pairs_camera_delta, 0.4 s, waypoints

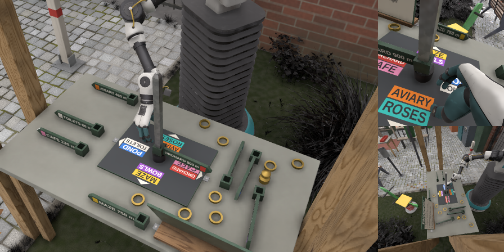R -146 38 1510, 29 74 61, -51 65 -56, 41, tips 15 19 124, 24 75 125, 6 75 125, -10 40 66, -21 39 60. Base. Camera 1187, 4 -68 -73

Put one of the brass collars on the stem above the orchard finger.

position x=-107 y=+29 z=-36 rotation rx=-6.9 ry=+1.1 rz=-11.2 grip=+1 thumb thumb_x=+0 thumb_y=+0 thumb_z=+0 index index_x=+0 index_y=+1 index_z=+0 middle middle_x=+0 middle_y=+0 middle_z=+0 ring ring_x=+0 ring_y=+0 ring_z=-1 little little_x=+0 little_y=+0 little_z=-1 | base forward=+0 left=+0 turn_left=+0.0
